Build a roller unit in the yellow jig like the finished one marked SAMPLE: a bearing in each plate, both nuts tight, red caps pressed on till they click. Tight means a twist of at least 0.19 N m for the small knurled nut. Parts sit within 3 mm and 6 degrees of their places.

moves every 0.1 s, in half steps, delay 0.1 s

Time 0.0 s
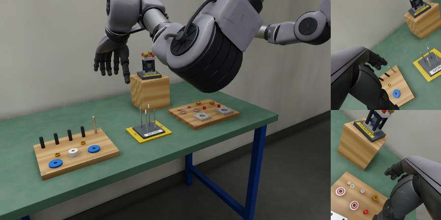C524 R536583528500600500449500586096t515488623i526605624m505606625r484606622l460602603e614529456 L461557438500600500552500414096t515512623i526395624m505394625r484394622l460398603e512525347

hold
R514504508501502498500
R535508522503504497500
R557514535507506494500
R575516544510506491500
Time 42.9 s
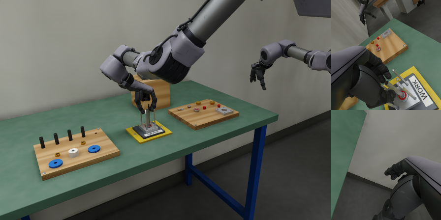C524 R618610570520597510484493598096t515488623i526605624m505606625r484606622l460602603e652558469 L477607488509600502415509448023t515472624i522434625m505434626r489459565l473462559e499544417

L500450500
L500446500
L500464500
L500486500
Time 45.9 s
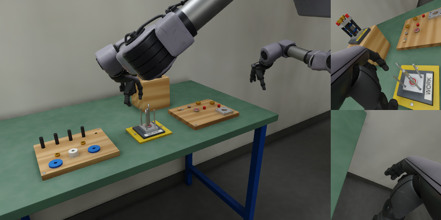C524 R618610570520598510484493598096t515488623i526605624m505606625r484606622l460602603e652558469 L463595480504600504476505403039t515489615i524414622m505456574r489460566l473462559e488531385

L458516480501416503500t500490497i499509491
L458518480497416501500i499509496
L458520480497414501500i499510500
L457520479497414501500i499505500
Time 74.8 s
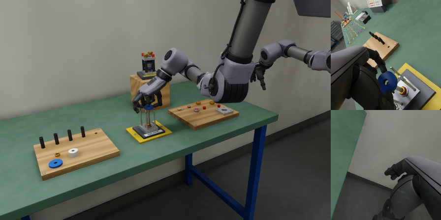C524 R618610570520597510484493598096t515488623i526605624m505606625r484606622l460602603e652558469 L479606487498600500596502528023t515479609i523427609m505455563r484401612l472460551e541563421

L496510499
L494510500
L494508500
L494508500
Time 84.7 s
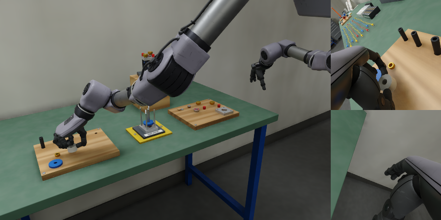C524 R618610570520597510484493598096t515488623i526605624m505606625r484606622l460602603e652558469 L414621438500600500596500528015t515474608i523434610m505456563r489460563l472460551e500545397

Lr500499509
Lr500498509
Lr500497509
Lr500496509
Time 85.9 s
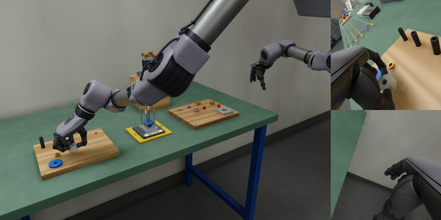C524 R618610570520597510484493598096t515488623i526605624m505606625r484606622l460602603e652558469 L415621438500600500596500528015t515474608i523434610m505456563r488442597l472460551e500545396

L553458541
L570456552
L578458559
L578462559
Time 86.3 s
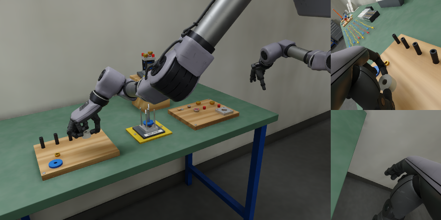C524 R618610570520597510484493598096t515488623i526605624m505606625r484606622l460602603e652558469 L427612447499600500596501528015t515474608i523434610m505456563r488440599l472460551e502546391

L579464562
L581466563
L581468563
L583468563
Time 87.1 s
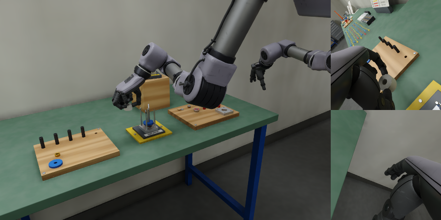C524 R618610570520597510484493598096t515488623i526605624m505606625r484606622l460602603e652558469 L462598474499600500596500528015t515474608i523434610m505456563r488440599l472460551e521559406

L568504551
L552518539
L528516521
L513508511
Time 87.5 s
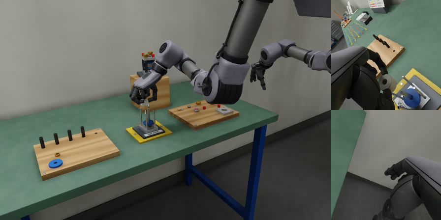C524 R618610570520597510484493598096t515488623i526605624m505606625r484606622l460602603e652558469 L476599484500600500596500528015t515474608i523434610m505456563r488440599l472460551e536562418

hold
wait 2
Lr501507502
Lr500498505
Lr499488506
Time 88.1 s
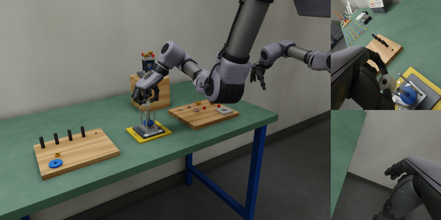C524 R618610570520597510484493598096t515488623i526605624m505606625r484606622l460602603e652558469 L476600485500600500596500528015t515474608i523434610m505456563r488442600l472460551e537562419

Lr499488506
Lr499487505
Lr499486504
Lr499486503
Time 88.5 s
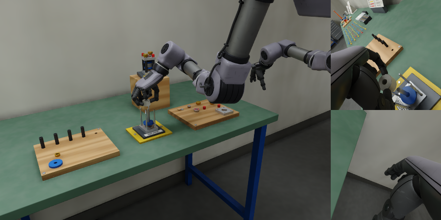C524 R618610570520597510484493598096t515488623i526605624m505606625r484606622l460602603e652558469 L476600485500600500596500528015t515474608i523434610m505456563r487430608l472460551e537562419

Lr499485502
Lr499485501
Lr499487501
Lr499491501
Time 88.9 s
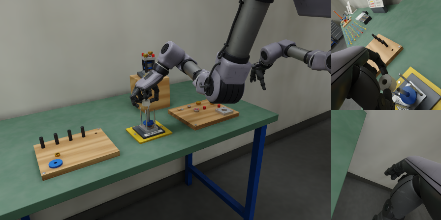C524 R618610570520597510484493598096t515488623i526605624m505606625r484606622l460602603e652558469 L476600485500600500596500528015t515474608i523434610m505456563r485410611l472460551e537562419

hold
hold
L503502503
L506504507
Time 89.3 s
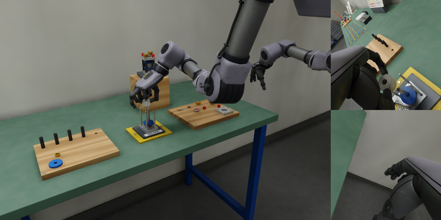C524 R618610570520597510484493598096t515488623i526605624m505606625r484606622l460602603e652558469 L476600485500600500596500528015t515474608i523434610m505456563r484401612l472460551e537562419

L505504508
L505506508
L504508506498502499500
L503508503
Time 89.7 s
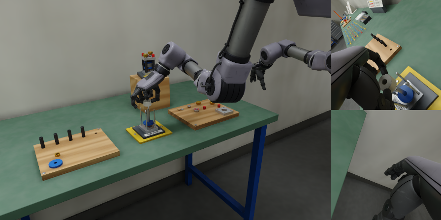C524 R618610570520597510484493598096t515488623i526605624m505606625r484606622l460602603e652558469 L477601487500600500596500528015t515474608i523434610m505456563r484401612l472460551e538562421

L501510503500500500500
L500510500
L500510500
L500510500
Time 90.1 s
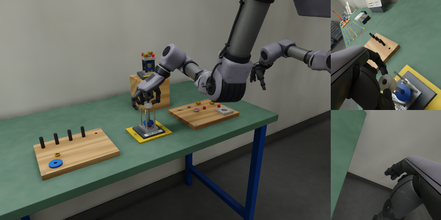C524 R618610570520597510484493598096t515488623i526605624m505606625r484606622l460602603e652558469 L478603487500600500596500528015t515474608i523434610m505456563r484401612l472460551e539562421

L500512500
L500512500
L498510499
L496508499
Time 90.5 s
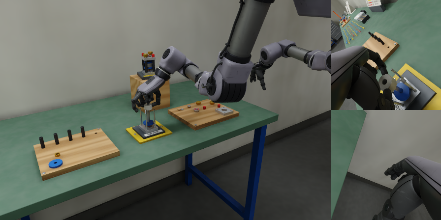C524 R618610570520597510484493598096t515488623i526605624m505606625r484606622l460602603e652558469 L478605487500600499596500528015t515474608i523434610m505456563r484401612l472460551e539562421

L494508498
L494510498
hold
hold
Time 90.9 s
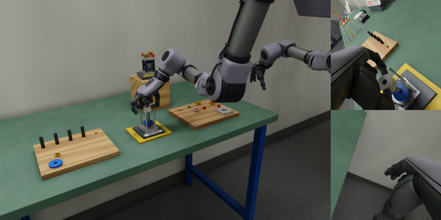C524 R618610570520597510484493598096t515488623i526605624m505606625r484606622l460602603e652558469 L477607487500600499596500528015t515474608i523434610m505456563r484401612l472460551e539562421

hold
L500514500
L500530500502500501500
L501540498
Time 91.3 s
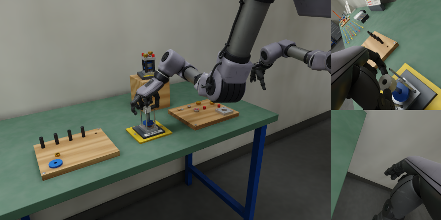C524 R618610570520597510484493598096t515488623i526605624m505606625r484606622l460602603e652558469 L477609487500600500596500528015t515474608i523434610m505456563r484401612l472460551e539562421

L501542498
L500538500
L500528500
L500516500
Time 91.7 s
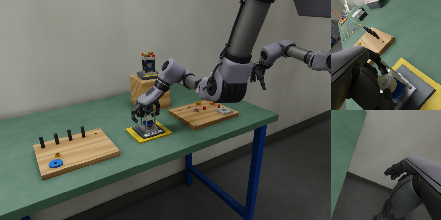C524 R618610570520597510484493598096t515488623i526605624m505606625r484606622l460602603e652558469 L477617487500600500596500528015t515474608i523434610m505456563r484401612l472460551e539562421

hold
hold
hold
Lt498510507i500501500r501506505
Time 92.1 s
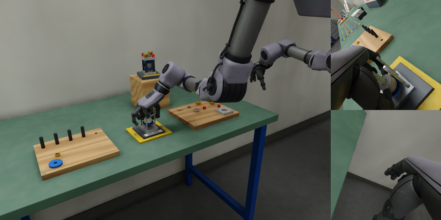C524 R618610570520597510484493598096t515488623i526605624m505606625r484606622l460602603e652558469 L477619487500600500596500528015t515474608i523434610m505456563r484401612l472460551e540562421

Lt496516509
Lt496516508r501506505
Lt498510505i500499500r501507504
Lt500500503r500505504
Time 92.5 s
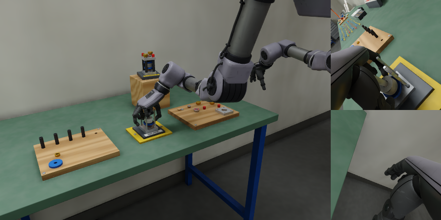C524 R618610570520597510484493598096t515488623i526605624m505606625r484606622l460602603e652558469 L477619487500600500596500528028t511488617i523435609m505456563r485407617l472460551e540562421

Lt500497502r500501503
Lt500497502
hold
hold
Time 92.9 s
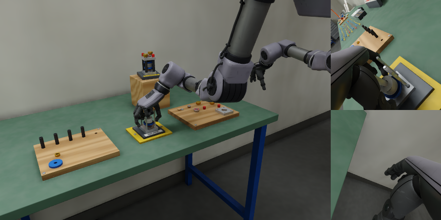C524 R618610570520597510484493598096t515488623i526605624m505606625r484606622l460602603e652558469 L477619487500600500596500528029t511488620i523434609m505456563r485410622l472460551e539562421

L498478499t500500501
L498454499t500501501
L497430501
L500416500t500502501
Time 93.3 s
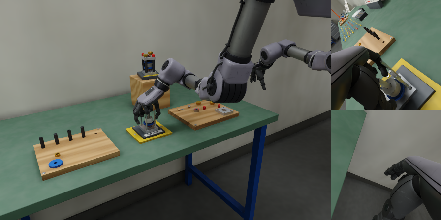C524 R618610570520597510484493598096t515488623i526605624m505606625r484606622l460602603e652558469 L476614487500600501596500528029t511488622i523434609m505456563r485409622l472460551e539563421

L500418500
L500432500t500502501
L500462500
L500488500t500501501
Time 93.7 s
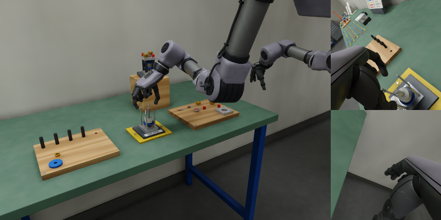C524 R618610570520598510484493598096t515488623i526605624m505606625r484606622l460602603e652558469 L476598487500600501596500528031t510491623i523434609m505456563r485409622l472460551e537562421

Lt499501500
Lt499501500
Lt500502500 B500501500
B502509500
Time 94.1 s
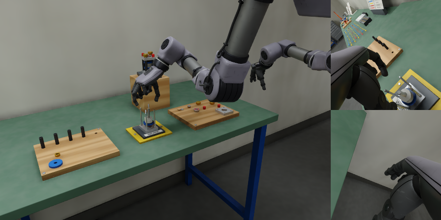C524 R618610570520597510484493598096t515488623i526605624m505606625r484606622l460602603e652558469 L476596487500600500596500528032t510492623i523434609m505456563r485409622l472460551e537562421

B505524500
B507539500
B509548500
B509548499
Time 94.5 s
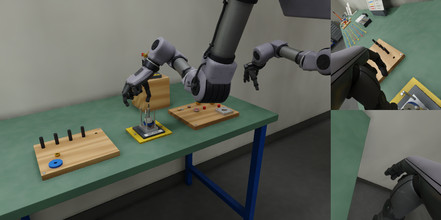C524 R606610569519598510484493598096t515488623i526605624m505606625r484606622l460602603e643558468 L464596486500600500596500528034t510493623i523434609m505456563r485409622l472460551e528562420

B508542499
B505527500
B502511500
hold
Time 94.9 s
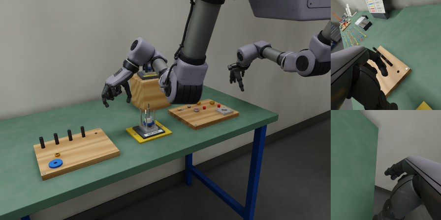C524 R589610567519598510484493598096t515488623i526605624m505606625r484606622l460602603e625558467 L448596484500600500596500528034t510494623i523434609m505456563r485409622l472460551e510562419

hold
hold
hold
hold
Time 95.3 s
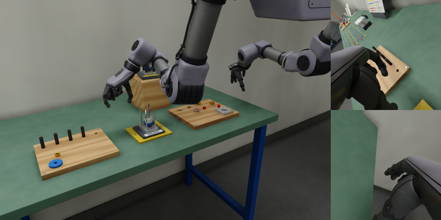C524 R591610568520597510484493598096t515488623i526605624m505606625r484606622l460602603e625558467 L449596484500600500596500527034t510494623i523434609m505456563r485409622l472460551e510562419

Lt500499500m500500501r500505500
Lt502501500i500496500m500501505r503539482l500501504
Lt504501500i501492500m500500506r504548465
Lt504504501i501486505m500500506r502536458l500501505
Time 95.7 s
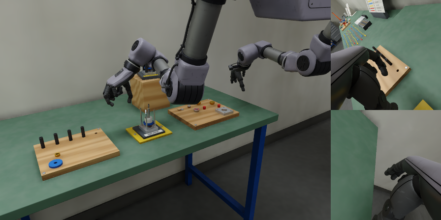C524 R591610567520597510484493598096t515488623i526605624m505606625r484606622l460602603e625558466 L449596484500600500596500527035t511494623i523432609m505457566r488438612l473461553e510562419

Lt503508501i501487509m500500506r501513472l500501504
Lt501510501i501487513r500503482l500501504
Lt501509500i501492510m500500503r500500490
Lt501508499i501493506r500500492
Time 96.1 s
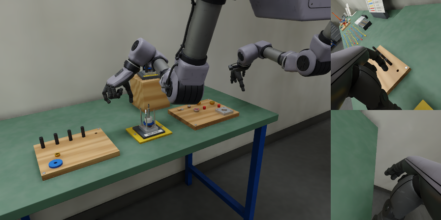C524 R591610567520597510484493598096t515488623i526605624m505606625r484606622l460602603e625558466 L449596484500600500596500527054t515504625i524413622m505457573r489460572l473462559e510562419

Lt501506499i501490502
Lt500505499i501491501
Li501491500
hold
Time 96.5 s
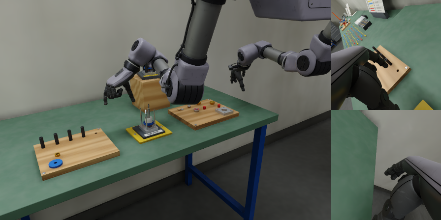C524 R591610567520597510484493598096t515488623i526605624m505606625r484606622l460602603e625558466 L449596484500600500596500527068t515511623i525401626m505456574r489460567l473462559e510562419

Li501495499
Li500501500
L489498485t500496501i500505500
L473498464500502500500t500493501i499508500
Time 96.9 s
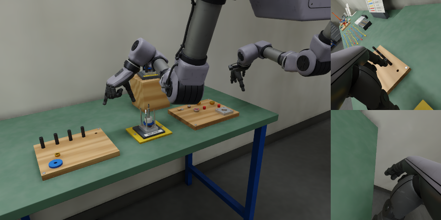C524 R591610568520597510484493598096t515488623i526605624m505606625r484606622l460602603e625558466 L449596484500600500596500527069t515512623i525400626m505456574r489460567l473462559e510562419

L454506440500504500500t500490501i500507499
L442518427500504500500t500490500
L439526419500504500500t500490497i500505496
L439528419499506502500t500490492i500507493
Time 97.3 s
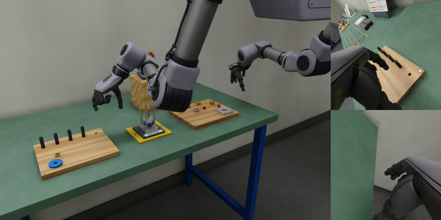C524 R591610567520598510484493598096t515488623i526605624m505606625r484606622l460602603e625558467 L439598471500600500597500525052t515499624i524409626m505456574r489460567l473462559e501561406

L439532419499506502500t500490488i500509489
L439534419500504500500t500491488i500508489
L437534418500504500500t500496493i500504493
L440534422500506500500t500498499i500501500
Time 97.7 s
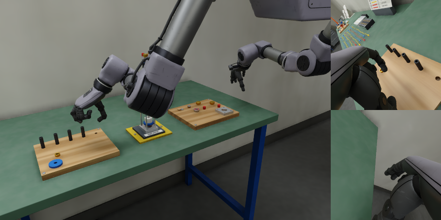C524 R591610567520598510484493598096t515488623i526605624m505606625r484606622l460602603e625558467 L426606453499600500598501521032t516486611i524421613m505456574r489460567l473462559e487555386

L440538422499506502500t500492499i499508498m500500498r500499498l500500499
L440540422499506502500t500499498i500502497m500500501r500500499l500500501
L441542424t500495499i500505498m500500499r500500499l500500499
L444542427502504501500t500502499i500497499m500500501r500500501l500500501
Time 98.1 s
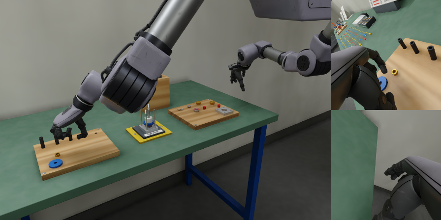C524 R591610567520598510484493598096t515488623i526605624m505606625r484606622l460602603e625558467 L412614436499600499599501517026t516482609i523426610m505457574r489460565l473463559e478544372

L454542440t500502500
L468538456499502502500t500503499
L485524477
L496510494
